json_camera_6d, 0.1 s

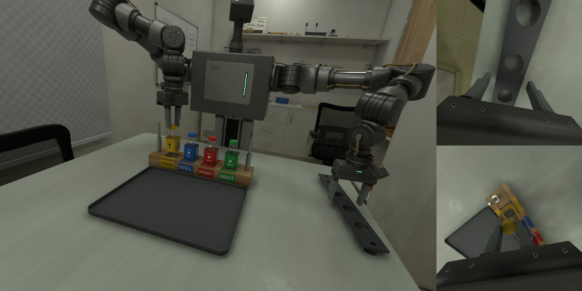R -171 -81 775, -8 94 33, 64 -21 74, 30. L 403 168 651, -9 94 33, -98 -14 14, 76. Base. Camera 370, 9 -94 -33
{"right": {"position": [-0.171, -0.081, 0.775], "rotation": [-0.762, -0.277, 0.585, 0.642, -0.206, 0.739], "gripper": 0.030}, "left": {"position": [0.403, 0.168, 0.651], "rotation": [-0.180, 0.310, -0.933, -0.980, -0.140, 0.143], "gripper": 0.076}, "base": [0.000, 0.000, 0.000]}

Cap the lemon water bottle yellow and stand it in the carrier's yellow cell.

{"right": {"position": [-0.173, -0.065, 0.781], "rotation": [-0.763, -0.276, 0.585, 0.641, -0.205, 0.740], "gripper": 0.050}, "left": {"position": [0.402, 0.183, 0.656], "rotation": [-0.180, 0.311, -0.933, -0.980, -0.140, 0.143], "gripper": 0.036}, "base": [0.000, 0.000, 0.000]}
